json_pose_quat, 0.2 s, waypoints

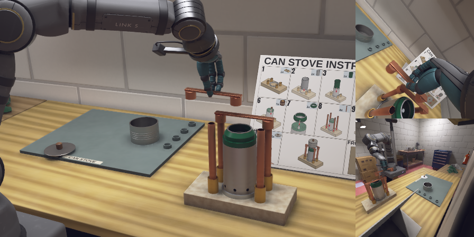R 479 -299 260, 11 -3 -99, 99 -1 11, 10, tips 14 27 104, 17 49 105, 4 49 105. Base. Camera -420 -670 573, 83 43 -36, 44 -90 -5
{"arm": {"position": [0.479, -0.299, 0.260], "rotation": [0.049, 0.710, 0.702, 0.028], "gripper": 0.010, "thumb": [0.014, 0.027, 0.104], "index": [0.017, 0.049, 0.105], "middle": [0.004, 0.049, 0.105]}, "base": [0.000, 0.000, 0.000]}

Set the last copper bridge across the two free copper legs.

{"arm": {"position": [0.439, -0.357, 0.250], "rotation": [0.052, 0.708, 0.704, 0.026], "gripper": 0.000, "thumb": [0.015, 0.040, 0.100], "index": [0.018, 0.040, 0.102], "middle": [0.004, 0.046, 0.104]}}
